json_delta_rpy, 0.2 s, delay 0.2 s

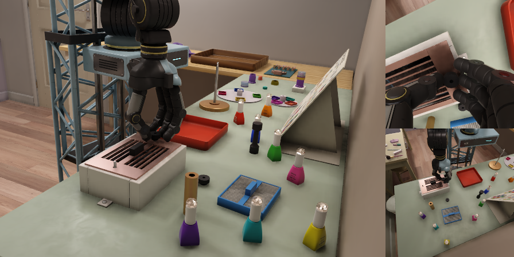R 436 -307 96, 1 1 -100, 30 95 1, 22, tips 0 -21 175, 30 15 177, 0 24 179, -30 18 177. Camera 921 -913 407, -49 79 -36, 84 54 6

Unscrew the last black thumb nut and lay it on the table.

{"arm": {"position": {"x": 0.3, "y": 0.6, "z": 0.3}, "rotation": {"roll": 0.4, "pitch": 0.2, "yaw": 22.5}, "grip": 0.05}}
